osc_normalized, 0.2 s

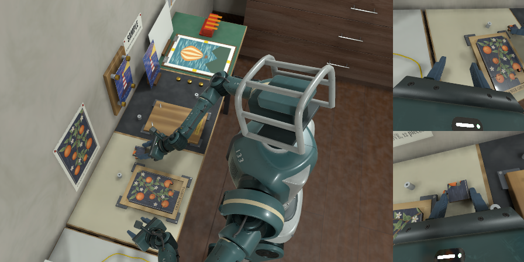R 541 -113 17, 77 6 -64, 7 -100 0, 53. L 428 230 71, 69 -33 -64, -43 -90 -1, 58. Base. Camera 106 626 1391, 14 -55 -83, -96 -28 2

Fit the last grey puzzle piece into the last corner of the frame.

[0.000, 0.000, 0.000, 0.000, 0.000, 0.000, 0.26, 0.000, 0.000, 0.000, 0.000, 0.000, 0.000, -0.06, 0.000, 0.000, 0.000]
